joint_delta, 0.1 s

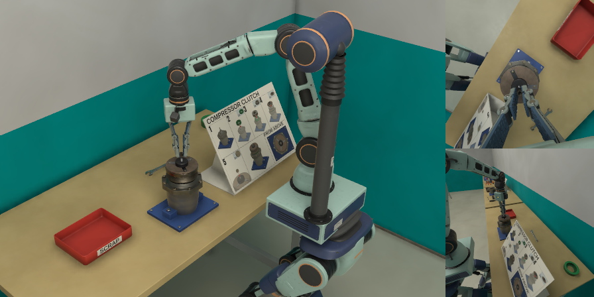R joints -14 13 26 101 -6 68 -99, 387 259 245, -1 0 -100, 65 76 0, 12. Torso joints 309. Base. Camera -790 1428 1259, 55 -65 -52, -76 -65 1

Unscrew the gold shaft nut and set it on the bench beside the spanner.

R499522466445500532531495 B500500500
